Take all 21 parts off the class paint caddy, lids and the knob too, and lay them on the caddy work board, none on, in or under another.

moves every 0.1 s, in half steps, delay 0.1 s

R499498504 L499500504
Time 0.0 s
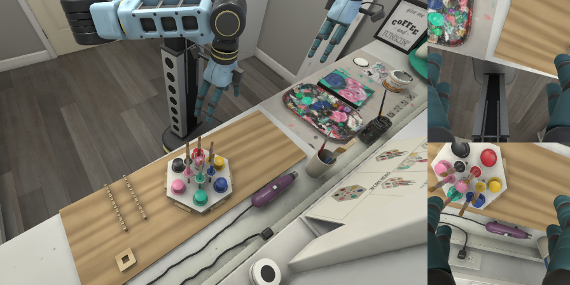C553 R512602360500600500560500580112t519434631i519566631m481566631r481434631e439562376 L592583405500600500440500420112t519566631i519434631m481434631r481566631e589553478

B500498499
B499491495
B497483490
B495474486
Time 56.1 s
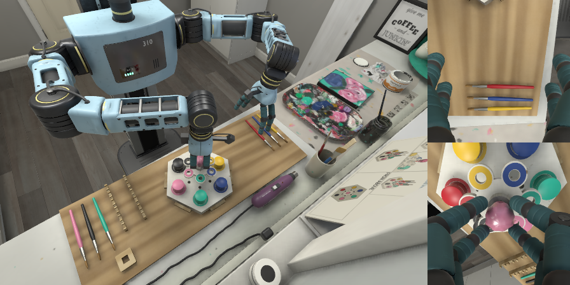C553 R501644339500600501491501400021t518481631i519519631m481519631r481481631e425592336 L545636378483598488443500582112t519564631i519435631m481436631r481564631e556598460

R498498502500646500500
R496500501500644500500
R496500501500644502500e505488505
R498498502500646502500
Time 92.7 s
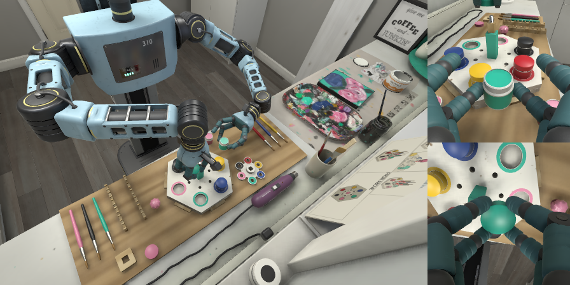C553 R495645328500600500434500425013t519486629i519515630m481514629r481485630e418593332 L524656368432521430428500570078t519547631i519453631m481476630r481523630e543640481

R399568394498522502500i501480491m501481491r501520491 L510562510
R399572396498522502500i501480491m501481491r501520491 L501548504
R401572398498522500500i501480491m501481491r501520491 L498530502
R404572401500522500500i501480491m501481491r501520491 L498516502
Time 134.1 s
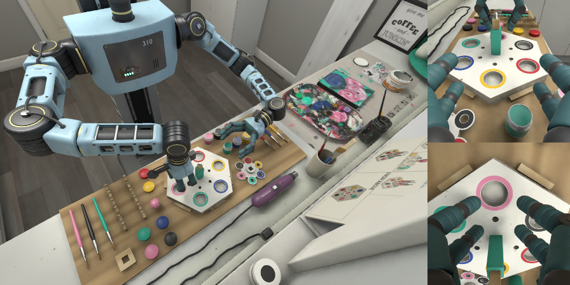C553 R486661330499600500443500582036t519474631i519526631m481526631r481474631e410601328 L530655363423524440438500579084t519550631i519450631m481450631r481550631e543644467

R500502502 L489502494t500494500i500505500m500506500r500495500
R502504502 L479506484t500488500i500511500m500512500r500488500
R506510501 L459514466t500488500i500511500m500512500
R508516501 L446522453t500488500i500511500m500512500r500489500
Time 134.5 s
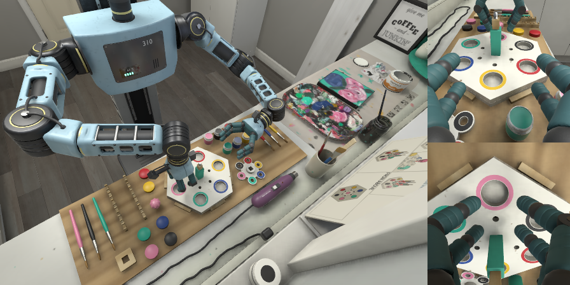C553 R487661330500600500443500582036t519474631i519526631m481526631r481474631e410601329 L528656362423524440439500579074t519545631i519454631m481455631r481545631e543645466

R510520502 L433526443t500488500i500511500m500512500r500488500
R511522504 L430528440t500488500i500512500m500512500r500488500
R508522503 L430524440t500495500i500511500m500505500r500490500
R506522503 L435520445t500496500i500505500m500505500
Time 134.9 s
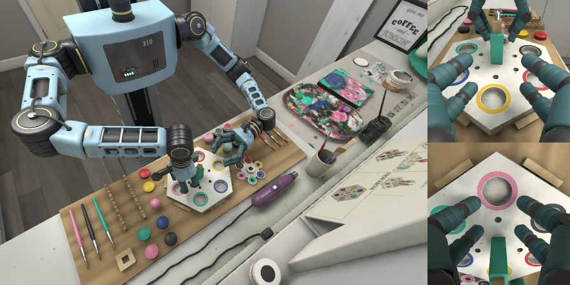C553 R489665330500600500443500582036t519474631i519526631m481526631r481474631e413603329 L518660352423524441439500579046t519529631i519467631m481469631r481531631e540649459

R502522502 L440514452t500499500m500502500r500498500
R500522502 L446510460t500493499i500508498m500509498r500492498
R498516502 L455504469t500499500i500502500m500501500r500498500
R498510502 L466502477i500501500m500501500r500501500
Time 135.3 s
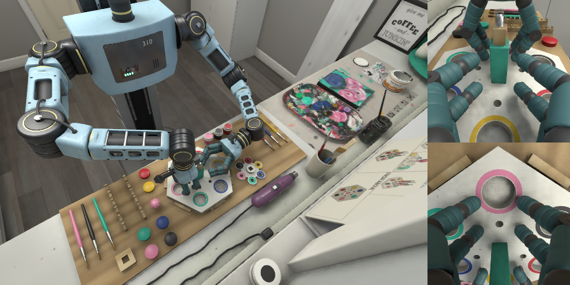C553 R490669330500600500443500582036t519474631i519526631m481526631r481474631e414605330 L507663343423524441439500579035t519525631i519474631m481474631r481525631e536652451

L480500486r500502500
hold
L498500498
Ri500500501m500500501
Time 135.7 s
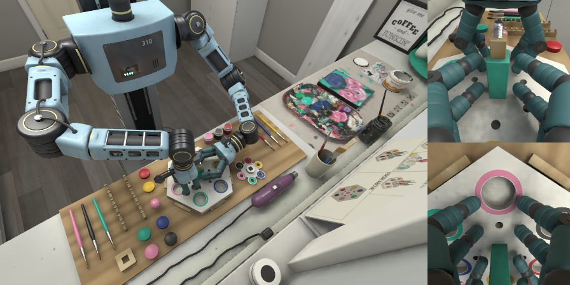C553 R490669330500600499443501582036t519474631i519526631m481526631r481474631e414605330 L503664340423524440439500579033t519525631i519475631m481475631r481525631e534653449

hold
Rr500500501
hold
L500500500
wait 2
L500498498t500495500i500505500m500504500r500496500
L500496498
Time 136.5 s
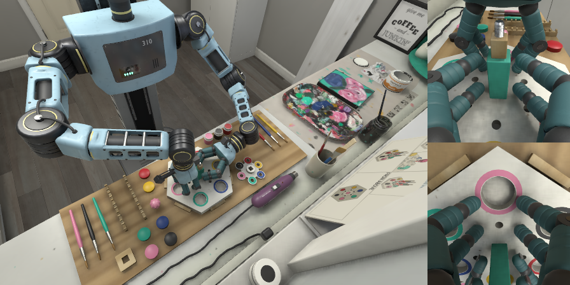C553 R490669330500600500443500582036t519474631i519526631m481526631r481474631e414605330 L503664340423524440438500579033t519525631i519475631m481475631r481524631e534653449

Lt500495500i500505500m500504500r500496500
Lt500495500i500505500m500504500r500496500
Rr500499500 L500498500t500495500i500505500m500504500r500496500
Lt500500499i500505500m500504500r500496500
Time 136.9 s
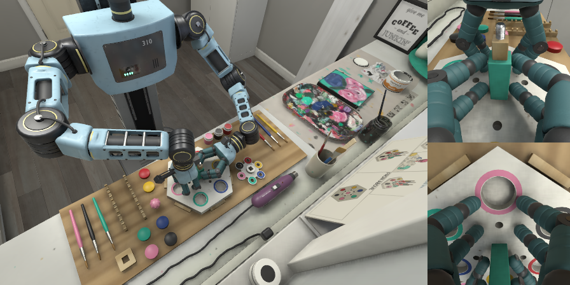C553 R490669330500600500443500582036t519474631i519526631m481526631r481474631e414605330 L503663340423524440438500579021t519519631i519481631m481480631r481519631e534653448

L500500500t500501499i500505500m500504500r500496500
Lt500501500i500500499m500504500r500501500
L500494500t500493498i500509496m500508497r500491497
L500482500500502498500t500481493i500526487m500525488r500473488
Rm500501500 L504464503503502496500t500471485i500539474m500538475r500459474e519482497
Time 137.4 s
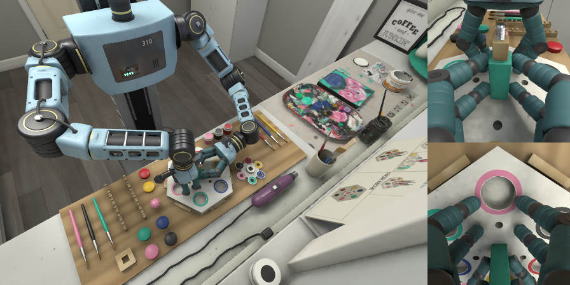C553 R490669330500600500443500582036t519474631i519526631m481526631r481474631e414605330 L503663340423524440439500579018t519518631i519484631m481484631r481518631e534652448

L515446505505500493500t500470483i500542469m500541470r500457469e531470500
R496504499 L548452515517500477500e547446500
R492494497i500501500 L585464526530502461500e556426494
R485472491 L616474533540504446500t500472484r500459470e560406485
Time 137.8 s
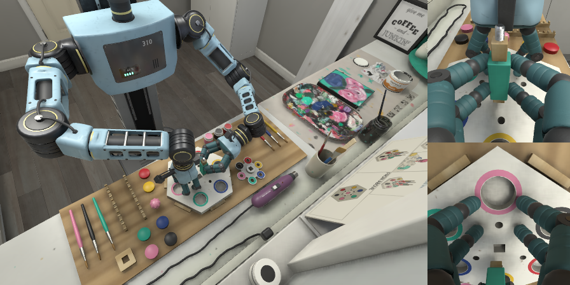C553 R490669330500600500443500582036t519474631i519526631m481526631r481474631e414605330 L508656341426534443439500579015t518516630i519485630m481485630r481516630e539648448

R478448488 L631480538548504438500
R469432490 L637482541549502434500
R461430493r500501500 L639484542551502432500
R453434500i500499500 L637492539551502432500
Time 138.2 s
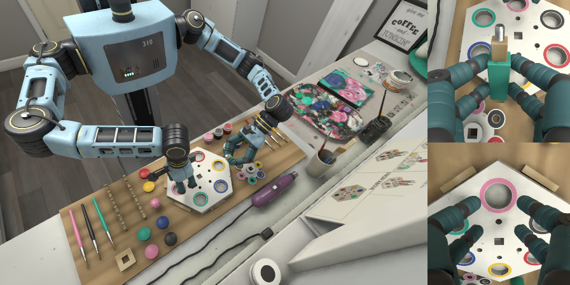C553 R486660328500600500443500582036t519474631i519527631m481526631r481473631e410602328 L532654348444572458441501581015t518516630i519485630m481485630r481516630e549631445

R446440504 L635502539551502432500
R439444509 L629524538549502432500
R437446511 L625542539549502434500
R435444512 L621560539547502433500
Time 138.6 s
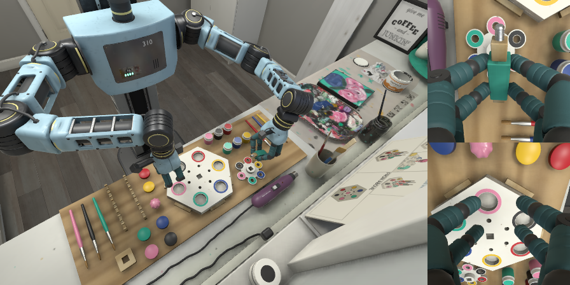C553 R476650329501600499443501582036t519474631i519526631m481526631r481474631e401597327 L557656355478596484442500581015t518516630i519485630m481485630r481516630e550619438

R437446513 L615568537544502435500
R439446511 L594568531536502446500
R443452510 L569562525528502460500
R454460508 L538550515517502477500
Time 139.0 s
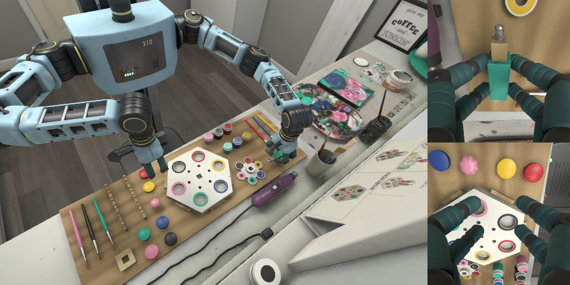C553 R466640331501600499443501582036t519474631i519526631m481526631r481474631e390594326 L577668361512599509443500582015t518516630i519485630m481485630r481516630e548616430

R468472508 L515536507
R483484505 L503522505
R491494502
L498502502
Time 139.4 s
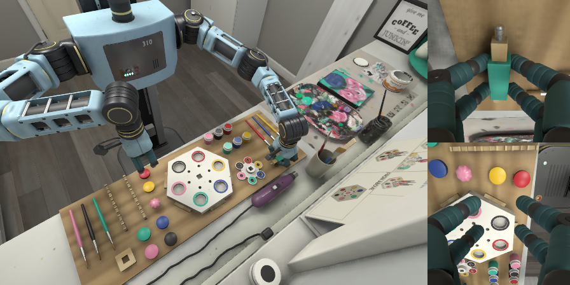C553 R461636332500600500443500582036t519474631i519526631m481526631r481474631e385592327 L580674363519597514443499582015t518516630i519485630m481485630r481516630e546618428

Lt500472485m500541469
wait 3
R500498502
R502498502 L497500504
hold
R500500502
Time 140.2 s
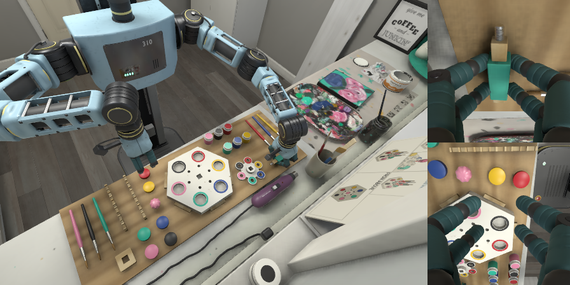C553 R461636332500600500443500582036t519474631i519526631m481526631r481474631e385592327 L580674363519597514443500582015t518516630i519485630m481485630r481516630e546618428

L498500502
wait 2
L498498502t500485494i500524488m500524488r500476488
L498496502t500499500i500499500m500499500r500499500
Lt500502500i500498500m500498500r500502500
Lt500504500i500496500m500496500r500504500
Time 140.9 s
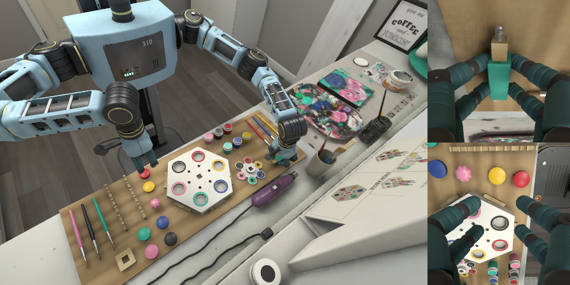C553 R461636332500600500443500582036t519474631i519526631m481526631r481474631e385592327 L580674363519597514443500582017t518517630i519484631m481484631r481517631e546618428

Lt500510500i500490500m500490500r500510500
L500494502t500511501i500489500m500489500r500510500
L497474504t500506501i500492500m500493500r500507500e503486496
L495446505i500497500e508472503
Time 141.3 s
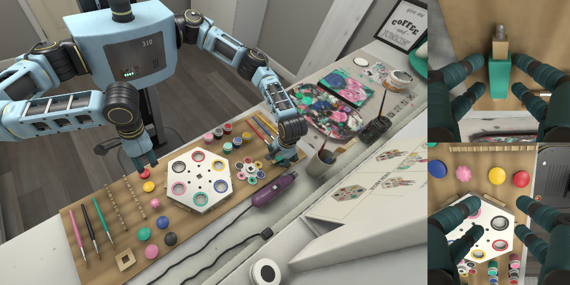C553 R461636332500600500443500582036t519474631i519526631m481526631r481474631e385592327 L580673363519597514443499582035t518526630i519475631m481475631r481525631e546618428

L481410517495500507500
L466384532489500514500
L446376551483500523500
L436384559483500527500
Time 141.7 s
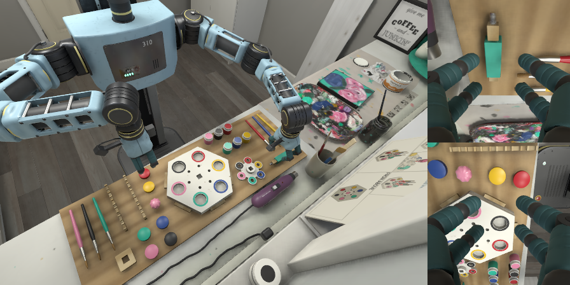C553 R461636332500600500443500582036t519474631i519526631m481526631r481474631e385592327 L577660365516598511443500582039t518528631i519472631m481472631r481528631e550613433

L443410555485500526500e523476563
L458436539490500521500e514474543
L476466522e507478526
Re502494500 L488484510e505490507
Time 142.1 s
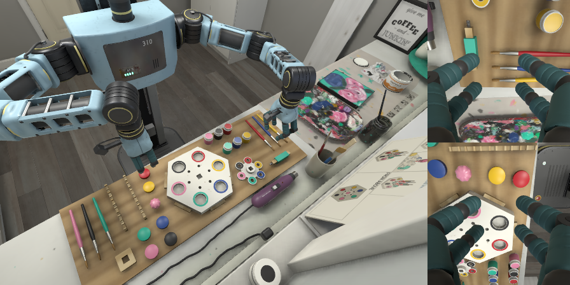C553 R461636332500600500443500582036t519474631i519526631m481526631r481474631e385592327 L568643373503600501444501583039t518528631i519472631m481472631r481528631e554609446

hold
hold
hold
hold
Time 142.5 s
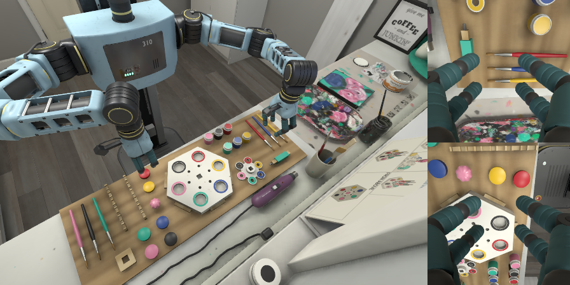C553 R461636332500600500443500582036t519474631i519526631m481526631r481474631e385591327 L566641374500600500443500582039t518528631i519472631m481472631r481528631e555607447

hold
hold
hold
hold
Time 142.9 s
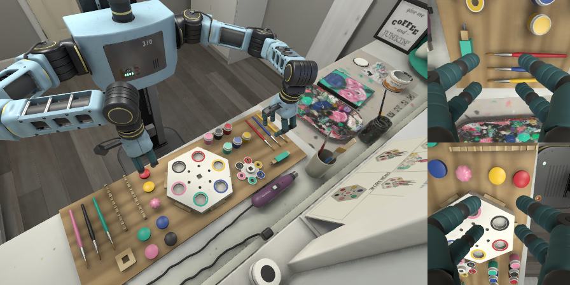C553 R461636332500600500443500582036t519474631i519526631m481526631r481474631e385591327 L566641374500600500443500582039t518528631i519472631m481472631r481528631e555607447

hold
hold
hold
hold
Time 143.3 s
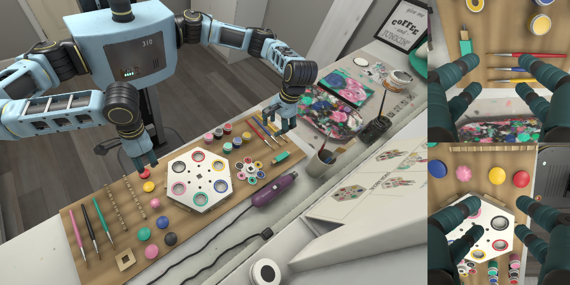C553 R461636332500600500443500582036t519474631i519526631m481526631r481474631e385591327 L566641374500600500443500582039t518528631i519472631m481472631r481528631e555607447

done
